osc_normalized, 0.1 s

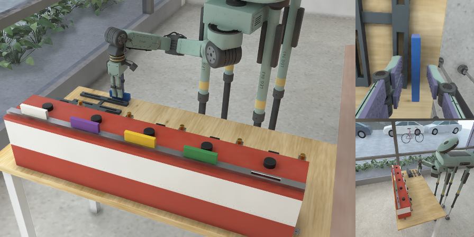R 412 -382 811, 0 0 -100, -96 -27 0, 34. Base. Camera 1514 627 1679, -69 -45 -56, -55 83 2

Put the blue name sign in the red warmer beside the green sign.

[0.001, 0.000, -0.011, 0.000, 0.000, 0.000, 1.00, 0.000, 0.000, 0.000]
